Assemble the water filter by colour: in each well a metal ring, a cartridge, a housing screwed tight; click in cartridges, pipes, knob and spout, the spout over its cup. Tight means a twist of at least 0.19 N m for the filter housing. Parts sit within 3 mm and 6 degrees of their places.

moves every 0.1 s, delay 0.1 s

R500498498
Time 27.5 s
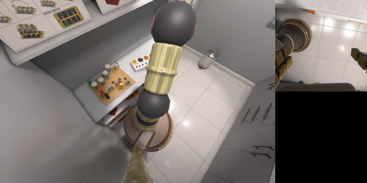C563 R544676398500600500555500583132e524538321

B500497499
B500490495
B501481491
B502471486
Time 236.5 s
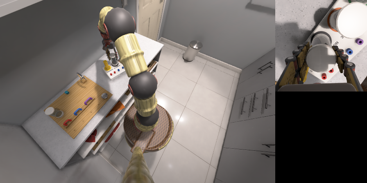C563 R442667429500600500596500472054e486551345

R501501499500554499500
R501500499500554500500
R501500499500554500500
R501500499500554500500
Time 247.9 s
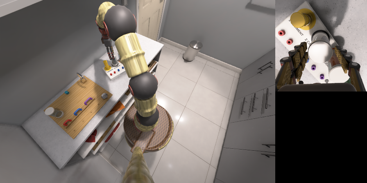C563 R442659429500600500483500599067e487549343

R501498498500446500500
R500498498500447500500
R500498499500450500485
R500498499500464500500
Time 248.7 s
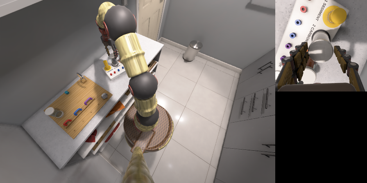C563 R442659429500600500407500536060e487549343

R500498499500502500500
R500499499500508500500
R500500499500517500493
R499501499500534500504
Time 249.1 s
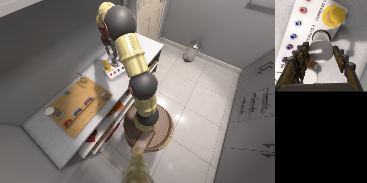C563 R442659429500600500410500543056e487549343

R499501499500549500500
R499500499501557500500
R499500499501558500500
R499500499501558500500
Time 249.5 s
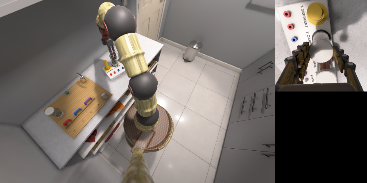C563 R442659429500600500457500590055e486549344

R499500499501558500500
R499500500501558500500
R499500500501558500500
R499500500501559500500
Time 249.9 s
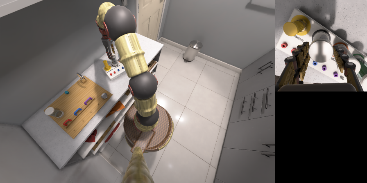C563 R442659429500600500537500593055e486549344

R499500500501559500500
R499500500501558500500
R499500501501558499500
R499500501501558499500
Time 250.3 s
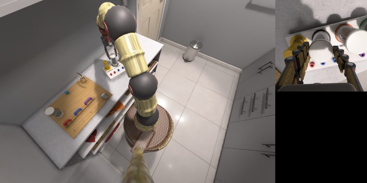C563 R442659429500600499593500536055e486549344

R499499501501558499500
R499499501501558499500
R500499501501559499500
R500499501501559499500
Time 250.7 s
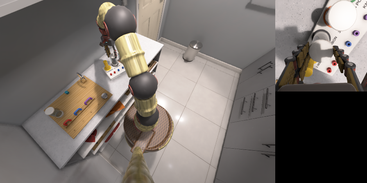C563 R442659429499600500590501456055e486549344

R500499501500558499500
R500499501500558499500
R501499501500558499500
R501499500500558499500
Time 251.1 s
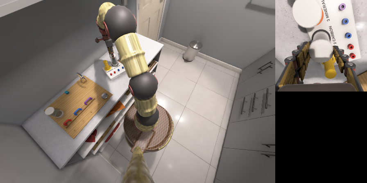C563 R442660429499600500528501404055e487549344

R501499500500558499500
R501499500500558499500
R501498500500556500511
R501498500500541500500
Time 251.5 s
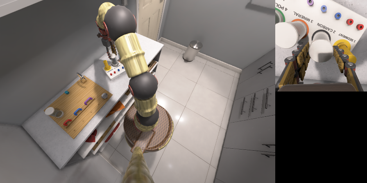C563 R442660429500600500449500414055e487549343

R501498499500525500500
R501498499500511500500
hold
hold
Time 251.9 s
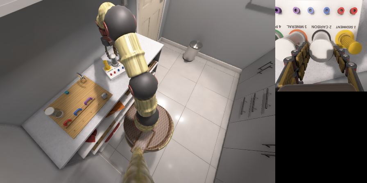C563 R442660429500600500424500435061e487549343

hold
R500498498
hold
hold
R500498499500493500500
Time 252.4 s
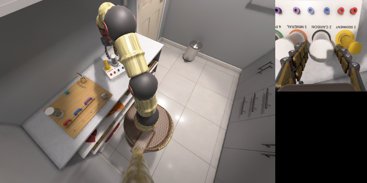C563 R442660429500600500424500435067e487549343

R500498499500483500500
R500498498500467500500
R501498498500453500500
R501498498500446500500
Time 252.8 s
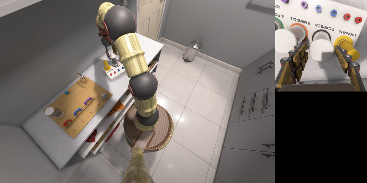C563 R442660429500600500450500413067e487549343

R501499499500444500500
R500499499500444500500
R500498499500445500500
R500498498500445500500
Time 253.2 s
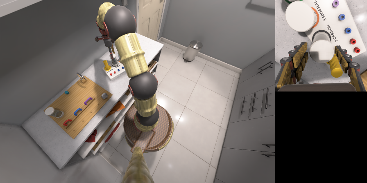C563 R442660429500600500527500404067e487549343

R501498498500445500500
R501498498500444500500
R501498499500444500500
R500498499500445500500
